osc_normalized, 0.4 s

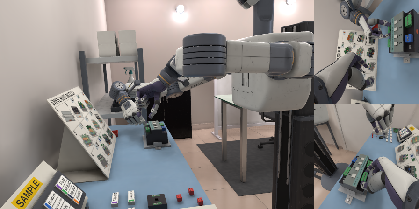R 506 -176 75, -55 0 -84, -1 100 1, 17, tips 15 24 124, 15 69 125, 6 45 63, -10 42 56, -22 42 51. L 515 3 163, 35 35 -87, -71 71 0, 26, tips 15 -18 124, 15 -75 125, 7 -43 74, -10 -40 66, -22 -39 59. Base. Camera 560 860 351, -11 -98 -18, -99 12 -6

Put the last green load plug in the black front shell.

[0.000, 0.000, 0.000, 0.000, 0.000, 0.000, 0.46, 0.001, -0.094, 0.013, -0.008, 0.095, 0.014, 0.000, 0.002, 0.017, 0.002, -0.007, 0.013, -0.001, -0.006, 0.013, 0.000, 0.000, 0.000, 0.000, 0.000, 0.000, 0.46, 0.000, 0.000, 0.000, 0.000, 0.000, 0.000, 0.000, 0.000, 0.000, 0.000, 0.000, 0.000, 0.000, 0.000, 0.000, 0.000, 0.000, 0.000]
